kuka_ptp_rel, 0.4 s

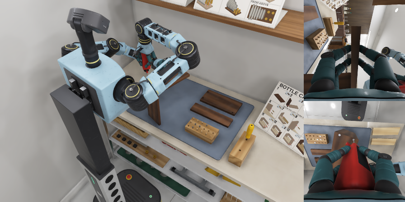R joints 109 19 -90 106 111 -88 -13, 366 13 439, -3 4 -100, -17 98 5, 16, tips 20 -15 128, 19 17 129, -19 17 129, -19 -17 129. L joints 72 11 -133 35 -138 -83 50, 538 -5 281, -11 -99 6, 3 6 100, 9, tips 19 13 130, 19 -12 130, -19 -13 130, -19 12 130. Torso joints 928. Base. Camera -395 -849 1291, 47 53 -71, 69 -72 -8

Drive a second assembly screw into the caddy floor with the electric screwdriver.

R: PTP_REL {A1 -0.64, A2 4.13, A3 1.74, A4 4.22, A5 -0.58, A6 -2.39, A7 -20.24}
R: GRIP(0.8)
L: PTP_REL {A1 2.76, A2 4.87, A3 0.16, A4 9.33, A5 0.74, A6 4.84, A7 -3.60}
L: GRIP(0.0)
